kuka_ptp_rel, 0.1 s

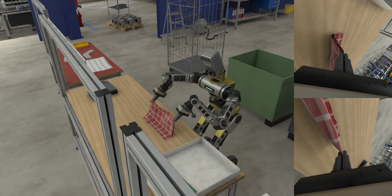R joints 95 28 -74 89 -126 104 -31, 581 -175 953, 56 -29 -77, 80 -5 60, 3. L joints 67 22 -27 91 -130 100 -62, 590 147 950, 57 -31 -76, 79 -4 61, 3. Torso joints 237. Base. Camera 1434 1265 1977, -42 -75 -51, -86 51 -6

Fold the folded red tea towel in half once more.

R: PTP_REL {A1 -0.65, A2 0.72, A3 -0.22, A4 1.97, A5 -0.49, A6 -0.04, A7 1.24}
R: GRIP(0.3)
L: PTP_REL {A1 -1.39, A2 0.68, A3 0.21, A4 2.00, A5 -0.04, A6 -0.42, A7 0.44}
L: GRIP(5.5)
